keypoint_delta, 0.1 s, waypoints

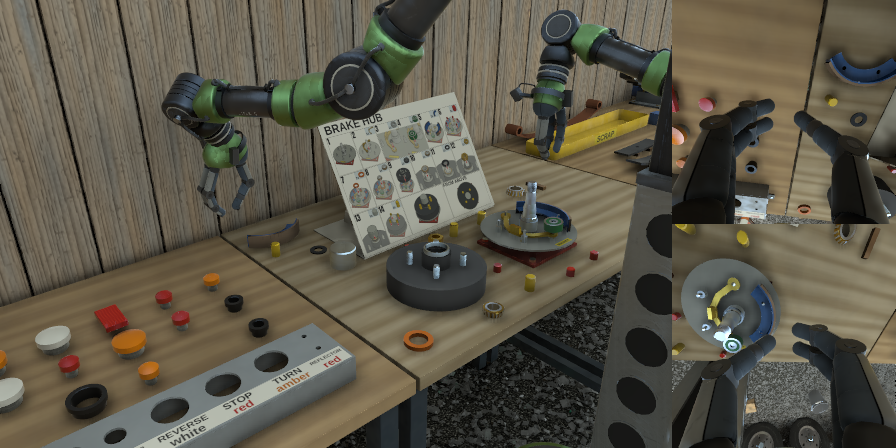R 436 420 1228, 12 98 12, 61 -17 78, 18, tips 0 -18 145, 12 17 147, -12 17 146. L -242 470 1110, -10 99 3, 79 6 61, 22, tips 0 20 145, 12 -19 147, -12 -19 147. Base. Camera 618, -2 43 90, 100 5 0

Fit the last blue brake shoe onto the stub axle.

R500500499498501497503499504t500500500i500500500m500500500 L512514528511499507529504479t500500500i500500500m500500500 B500501500
